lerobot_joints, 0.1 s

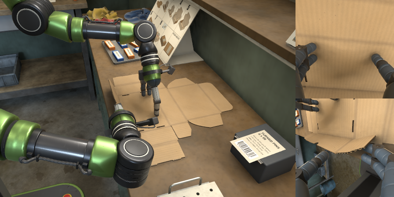R joints 21 -3 80 82 -107 66, 430 -137 61, 15 71 -69, 10 -70 -71, 60, tips 0 -39 145, 12 38 147, -12 38 147. L joints -16 19 67 39 -76 100, 556 12 18, 1 1 -100, 0 -100 -1, 101, tips 0 59 145, 12 -59 147, -12 -59 146. Torso joints 757. Base. Camera 343 -656 554, 23 77 -60, 96 -29 0
{"right_j1.pos": 20.9, "right_j2.pos": -2.5, "right_j3.pos": 80.4, "right_j4.pos": 81.9, "right_j5.pos": -106.8, "right_j6.pos": 66.0, "right_grip.pos": 48, "right_thumb_x.pos": 0.0, "right_thumb_y.pos": -39.0, "right_thumb_z.pos": 145.2, "right_index_x.pos": 11.5, "right_index_y.pos": 38.2, "right_index_z.pos": 146.5, "right_middle_x.pos": -11.5, "right_middle_y.pos": 38.3, "right_middle_z.pos": 146.8, "left_j1.pos": -16.3, "left_j2.pos": 18.9, "left_j3.pos": 66.5, "left_j4.pos": 39.1, "left_j5.pos": -75.8, "left_j6.pos": 99.7, "left_grip.pos": 80, "left_thumb_x.pos": 0.0, "left_thumb_y.pos": 59.1, "left_thumb_z.pos": 145.5, "left_index_x.pos": 11.5, "left_index_y.pos": -58.9, "left_index_z.pos": 146.6, "left_middle_x.pos": -11.5, "left_middle_y.pos": -59.3, "left_middle_z.pos": 146.4, "t1.pos": 756.6, "forward.pos": 0.0, "left.pos": 0.0, "turn_left.pos": 0.0}

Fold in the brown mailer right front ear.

{"right_j1.pos": 16.1, "right_j2.pos": 2.8, "right_j3.pos": 75.9, "right_j4.pos": 82.8, "right_j5.pos": -102.2, "right_j6.pos": 67.5, "right_grip.pos": 48, "right_thumb_x.pos": 0.0, "right_thumb_y.pos": -38.4, "right_thumb_z.pos": 145.6, "right_index_x.pos": 11.5, "right_index_y.pos": 38.7, "right_index_z.pos": 146.3, "right_middle_x.pos": -11.5, "right_middle_y.pos": 38.2, "right_middle_z.pos": 146.6, "left_j1.pos": -15.9, "left_j2.pos": 18.9, "left_j3.pos": 64.3, "left_j4.pos": 40.2, "left_j5.pos": -74.7, "left_j6.pos": 97.9, "left_grip.pos": 69, "left_thumb_x.pos": 0.0, "left_thumb_y.pos": 52.9, "left_thumb_z.pos": 146.6, "left_index_x.pos": 11.5, "left_index_y.pos": -51.1, "left_index_z.pos": 148.3, "left_middle_x.pos": -11.5, "left_middle_y.pos": -47.2, "left_middle_z.pos": 148.4, "t1.pos": 755.7, "forward.pos": 0.0, "left.pos": 0.0, "turn_left.pos": 0.0}
